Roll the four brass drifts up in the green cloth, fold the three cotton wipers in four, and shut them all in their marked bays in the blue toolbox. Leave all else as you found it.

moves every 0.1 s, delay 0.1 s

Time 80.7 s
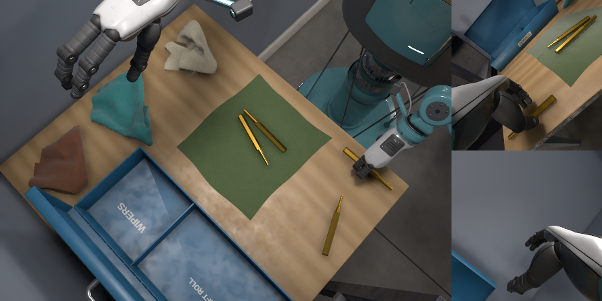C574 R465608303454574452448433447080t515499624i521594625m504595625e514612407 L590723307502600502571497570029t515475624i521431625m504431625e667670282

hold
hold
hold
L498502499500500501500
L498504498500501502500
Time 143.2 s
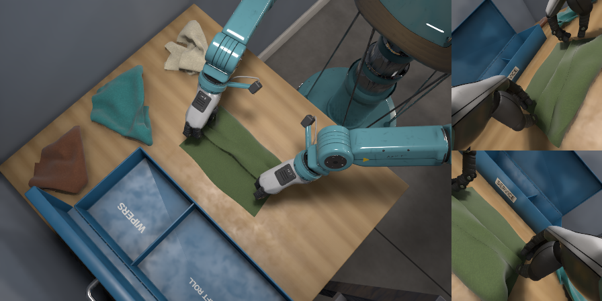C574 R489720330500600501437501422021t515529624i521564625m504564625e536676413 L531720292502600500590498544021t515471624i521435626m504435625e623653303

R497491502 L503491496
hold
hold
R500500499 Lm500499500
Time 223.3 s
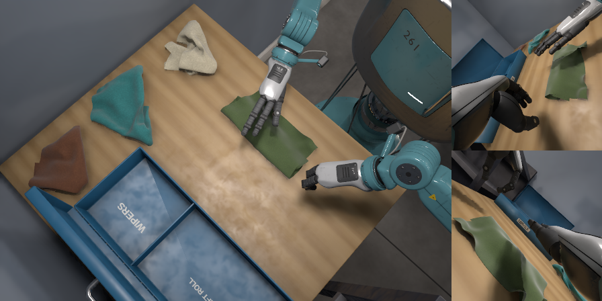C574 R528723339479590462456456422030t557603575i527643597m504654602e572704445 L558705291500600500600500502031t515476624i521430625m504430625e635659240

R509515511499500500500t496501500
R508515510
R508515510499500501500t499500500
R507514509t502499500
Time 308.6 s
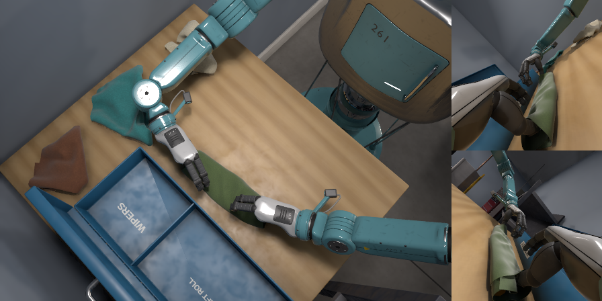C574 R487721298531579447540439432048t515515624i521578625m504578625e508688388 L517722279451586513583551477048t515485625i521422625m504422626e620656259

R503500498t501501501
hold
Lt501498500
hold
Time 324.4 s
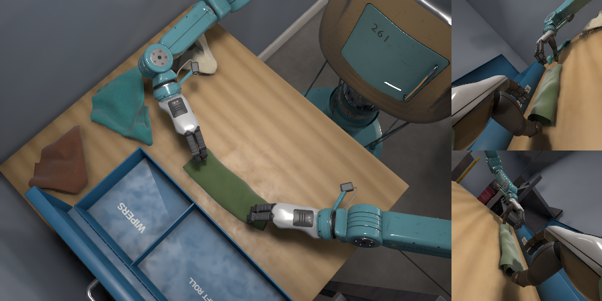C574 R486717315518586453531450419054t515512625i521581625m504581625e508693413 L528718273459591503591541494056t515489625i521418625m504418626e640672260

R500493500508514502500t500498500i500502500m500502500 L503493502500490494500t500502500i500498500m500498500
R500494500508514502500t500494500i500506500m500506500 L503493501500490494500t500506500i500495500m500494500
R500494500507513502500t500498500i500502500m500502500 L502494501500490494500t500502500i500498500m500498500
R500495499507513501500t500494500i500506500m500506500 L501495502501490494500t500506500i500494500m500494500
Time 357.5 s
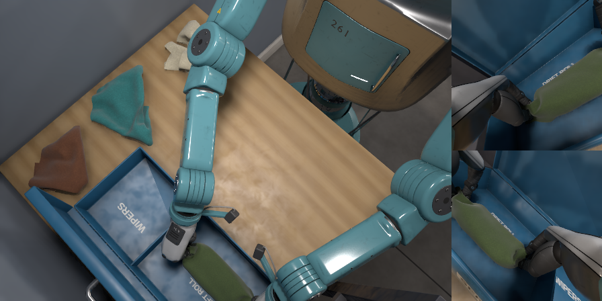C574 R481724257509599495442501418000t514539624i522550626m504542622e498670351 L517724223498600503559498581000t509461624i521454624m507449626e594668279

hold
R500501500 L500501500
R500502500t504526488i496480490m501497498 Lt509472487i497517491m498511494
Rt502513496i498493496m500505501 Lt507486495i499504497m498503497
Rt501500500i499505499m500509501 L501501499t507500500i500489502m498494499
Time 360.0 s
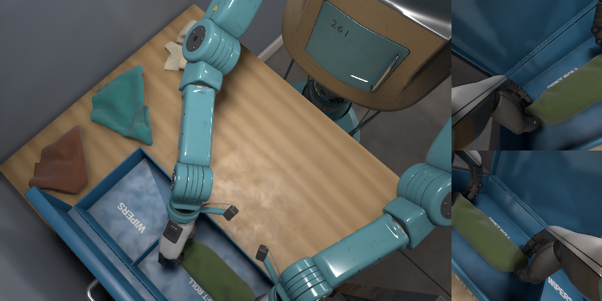C574 R480716257509599495442501418036t515522624i521572625m504572625e495669353 L518716222498600503559498581037t515479624i521427626m504427625e596666277

R500475499 L499476500
R501474499 L499475501
R501475499 L499474501
R501477499 L500477501
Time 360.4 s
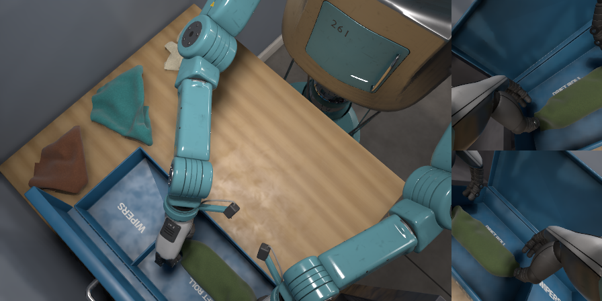C574 R480706257509599495442501418036t515522624i521572625m504572625e493665352 L518706222498600503559498581037t515479624i521427626m504427625e597662275

R501481499 L499480500
R501488499 L500488500
hold
R500499500
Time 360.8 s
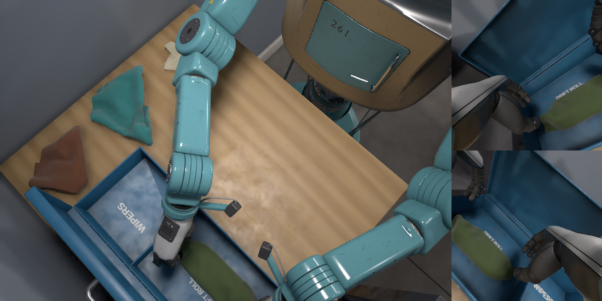C574 R481700257509599495442502418036t515522624i521572625m504572625e493663351 L518700222498600503559498581037t515479624i521427626m504427625e597660274

hold
Lt500501500
L502497505499501501500m500499500
L506493511498502501500
L513490520497504501500t500502500i500498500m500498500
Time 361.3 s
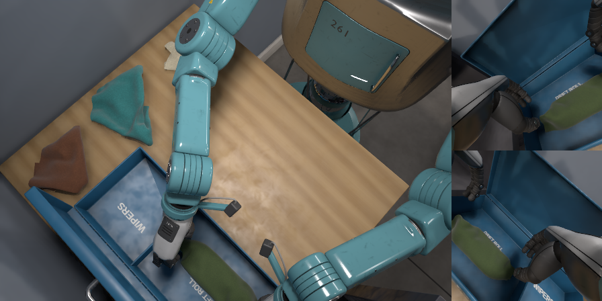C574 R480700257509599495442502418036t515522624i521572625m504572625e493663351 L519699225498600502560500580038t515479624i521427626m504427625e600662273

L517488528495506501500t500502500e534511491
L519490534495507502500
L519495537497508502500
L518500539498509502500
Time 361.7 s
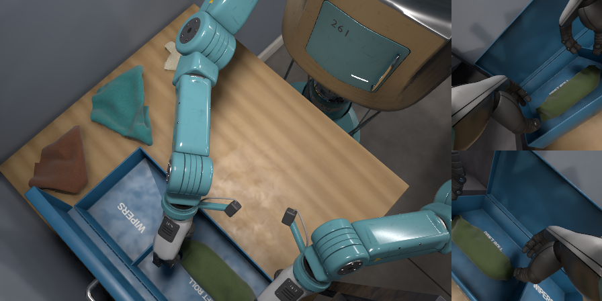C574 R480700257509599495442502418036t515522624i521572625m504572625e493663351 L526695238494600495568508573041t515481624i521425626m504425625e615668270

L517501539498509502500
L516500539498509502500
L514500539499509502500
L512500536500509502500
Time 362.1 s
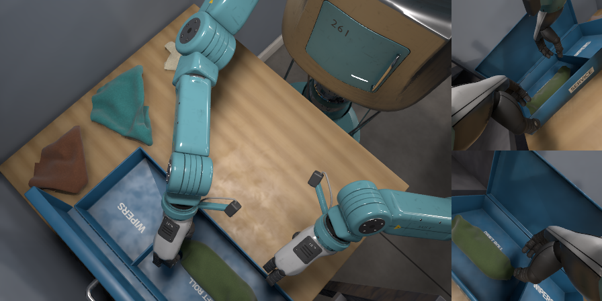C574 R480700257509599495443502418036t515522624i521572625m504572625e493663351 L533695254490599492576513564041t515481624i521425626m504425625e626673271

L510500532500508501500e514503500
L508501525500506500500
L505501519500504500500
L503500511500503500500
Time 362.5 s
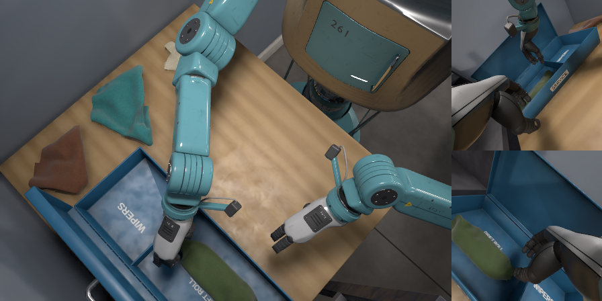C574 R480700257509599495442501418036t515522624i521572625m504572625e493663351 L536695265488599492581514556041t515481624i521425626m504425625e630674271

L501500504
hold
hold
hold
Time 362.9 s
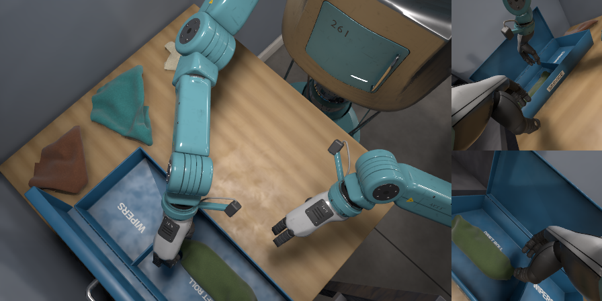C574 R480700257509599495442501418036t515522624i521572625m504572625e493663351 L536695266488599492582514555041t515481624i521425626m504425625e631674271

hold
B499502499
B495510493
B489524484
B483537476
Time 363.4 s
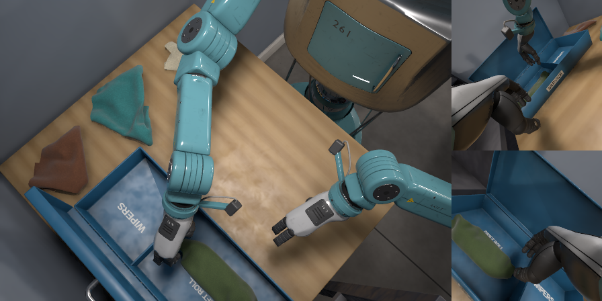C574 R482701258509599495441502420036t515522624i521572625m504572625e497663353 L538695267488599493584514553041t515481624i521425626m504425625e633674270

B479545471
B479547469
B482542472
B486531479
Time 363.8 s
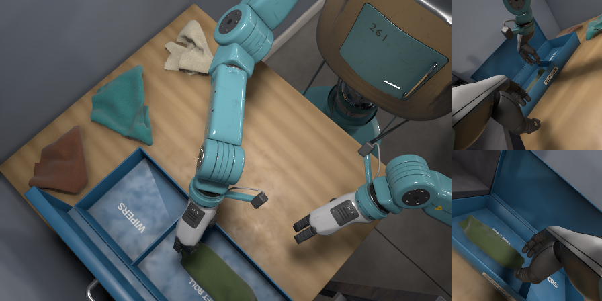C574 R493700264508599494434501425036t515522624i521572625m504572625e516663356 L550695267487599494588514545041t515481624i521425626m504425625e644674261

B492516489
hold
hold
hold
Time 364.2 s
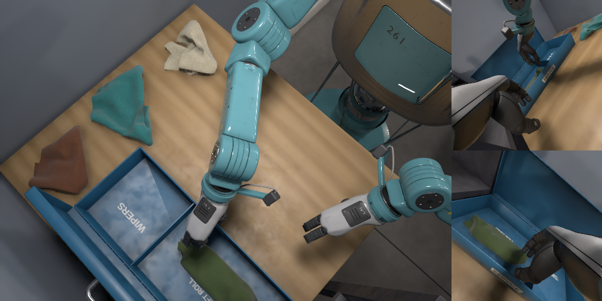C574 R495700265509599494432501427036t515522624i521572625m504572625e520663357 L551695267487599494589514544041t515481624i521425626m504425625e646674260

hold
hold
hold
hold
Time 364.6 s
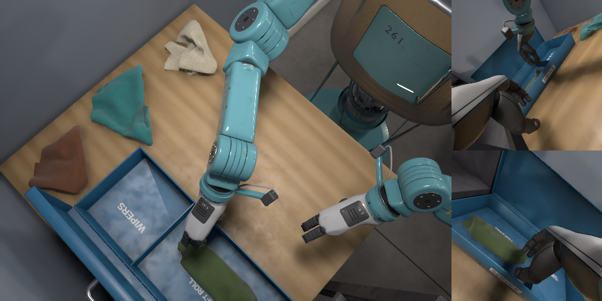C574 R495700265509599494432501427036t515522624i521572625m504572625e520663357 L551695267487599494589514544041t515481624i521425626m504425625e646674260

R500497500 L500497500
R501489500e507495498 L501490500e498500507
R500481500e513488497 L500481501e498497512
R501475501e515481496 L500475501e497491513
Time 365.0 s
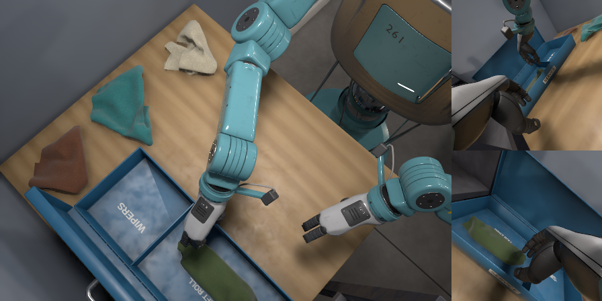C574 R495696265509599494432501426036t515522624i521572625m504572625e522660356 L551690267487599494589514544041t515481624i521425626m504425625e645674262

R500474501e513478497 L500474500e497488511
R500478500e511478497 L500478499e498487510
R500481500e511479497 L500481499e499487510
R500483499e511478497 L500482500e499488511
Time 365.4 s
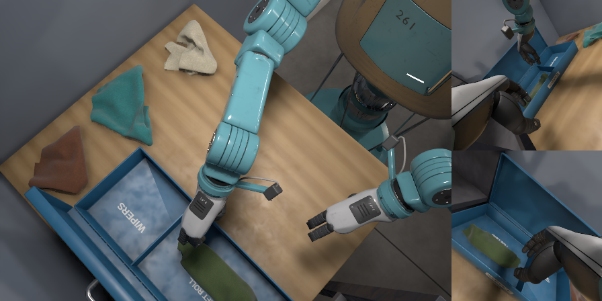C574 R495686265509599494432502426036t515522624i521572625m504572625e527651355 L552680267487599494589514544041t515481624i521425626m504425625e644668266

R500488499e511479497 L500488500e500491512
Re508490498 Le500498509
R500501500
hold
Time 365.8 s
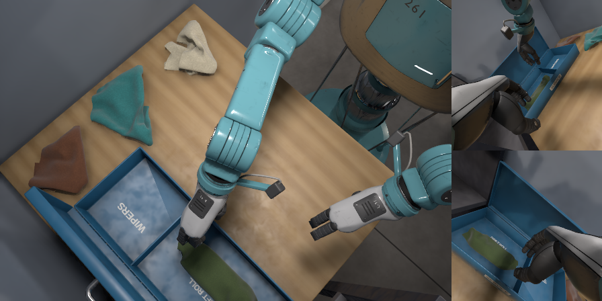C574 R495683265509599494432502426036t515522624i521572625m504572625e531646354 L552678267487599494589514544041t515481624i521425626m504425625e644666270

hold
hold
R497499509500501501500t500499500
R494502520500502502500t500498500i500501500m500501500e486519519
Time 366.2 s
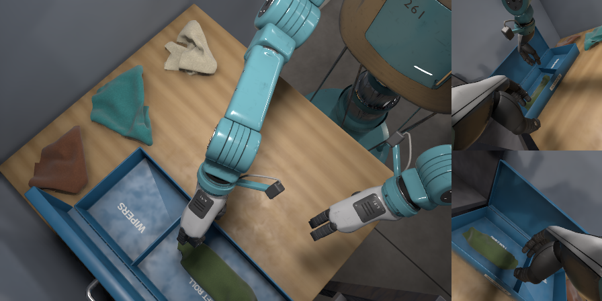C574 R494683266508600494432501427036t515522624i521572625m504572625e530648355 L552677267487599494589514544041t515481624i521425626m504425625e644666270

R491505532501504503500
R490506540501505503500i500502500
R489507544501506503500i500501500m500501500
R488507545502506503500t501499500i500501500m500501500 L500500500
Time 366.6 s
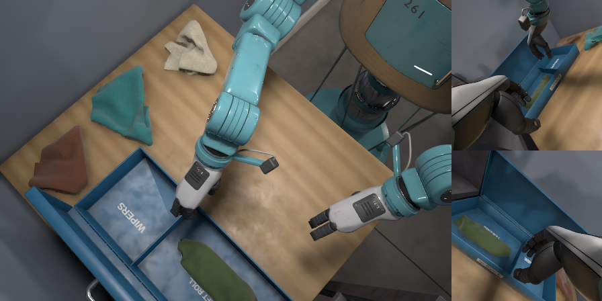C574 R490685282503600494427498432039t515520624i521574625m504573625e523660369 L552677267487599494589514544041t515481624i521425626m504425625e644666270

R487508545502507503500e486518537
R488508545502508502500i500501500m500501500e486515537
R488509545502508502500t500499500
R489509544502508501500
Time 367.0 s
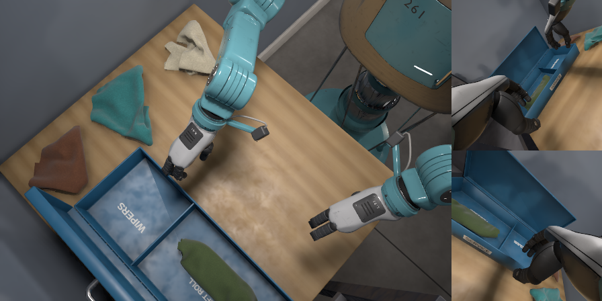C574 R485689301498600497420496440040t515519624i521575625m504575625e518668384 L551677267487599494589514544041t515481624i521425626m504425625e643666270

R488509544501509501500
R488510545501509501500t500499500m500501500
R488511545501509500500
R489511544501510499500
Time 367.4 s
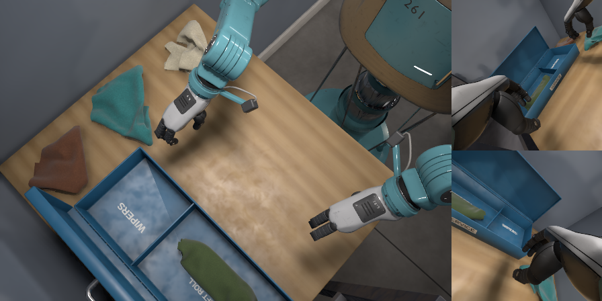C574 R480693320496600498413496451042t515519624i521575625m504575626e518673400 L551677267487599494589514544041t515481624i521425626m504425625e643666270

R489512544500510499500
R489513544500511500500i500501500
R490513544501512500500
R490513543501512499500e504501533
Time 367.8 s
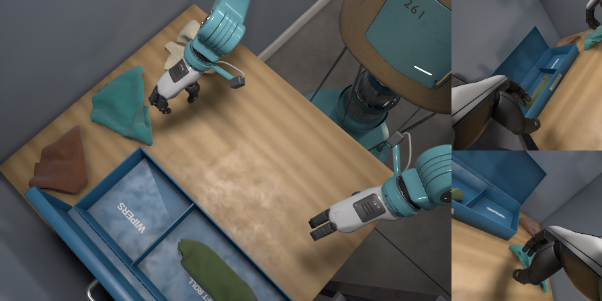C574 R476698339497600498406496466042t515518624i521575625m504576626e519676415 L551677267487599494589514544041t515481624i521425626m504425625e643666270

R490514543501512499500
R490515543501513499500t500499500
R490516543501514499500
R490516542500514499500
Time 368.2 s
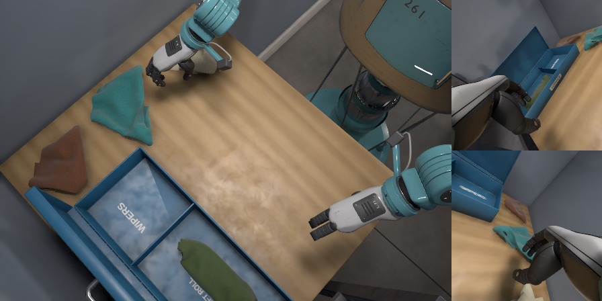C574 R471704358498600500401498484043t515518624i521576625m504576626e522677428 L551677267487599494589514544041t515481624i521425626m504425625e644666270

R491515539500513499500
R493513534501511499500
R495509525501509499500
R497507517500506499500
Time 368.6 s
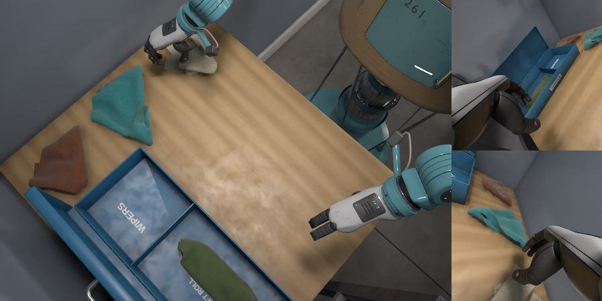C574 R468710372500600500400500501043t515518624i521576625m504576626e526677436 L552677267487599494589514544041t515481624i521425626m504425625e644666270

R498504509500503500500
hold
hold
hold
hold
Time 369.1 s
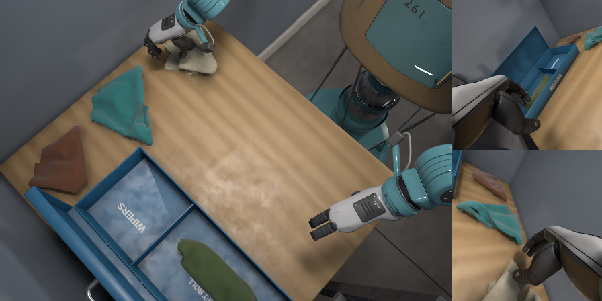C574 R468711374500600500400500503043t515518624i521576625m504576626e527677438 L552677267487599494589514544041t515481624i521425626m504425625e644666270

hold
R500500499
R499501499
hold
R500500500
hold
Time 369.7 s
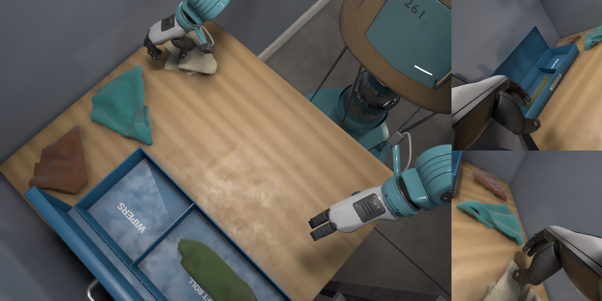C574 R468711374500600500400500503043t515518624i521576625m504576626e526677437 L551677267487599494589514544041t515481624i521425626m504425625e644666270

R500500500
R498501501
R497503502
R496505504500500499500
R495507505t500501500
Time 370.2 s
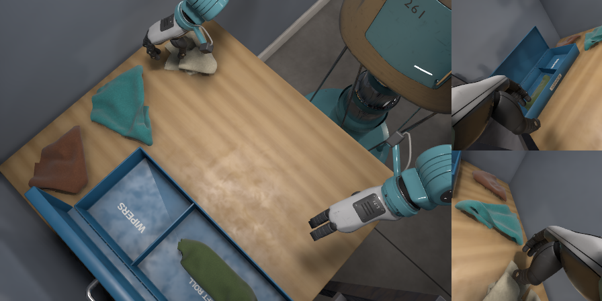C574 R467712375500600500400500503043t515518624i521576625m504576626e527677438 L551677267487599494589514544041t515481624i521425626m504425625e644666270

R494509505500500499500
R494509504
R495509504
R496510503i500499500
